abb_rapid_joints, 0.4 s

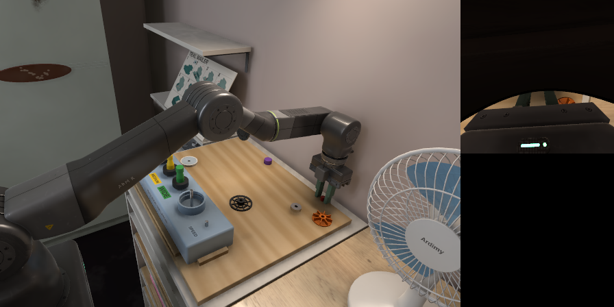R joints 0 78 19 0 83 0, 823 -69 911, 0 0 -100, -1 -100 0, 25. Torso joints 508. Base. Camera 200 -486 1464, 48 71 -52, 85 -53 5
MoveAbsJ [0.4,77.9,18.8,0.2,83.3,0.1], vmax, fine, tool0;
g_MoveTo 24.5;
Set_torso [508.2];
Set_base [0.0,0.0,0.0];

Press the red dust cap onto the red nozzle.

MoveAbsJ [0.3,77.9,18.7,0.2,83.4,0.1], vmax, fine, tool0;
g_MoveTo 0.0;
Set_base [0.0,0.1,0.0];
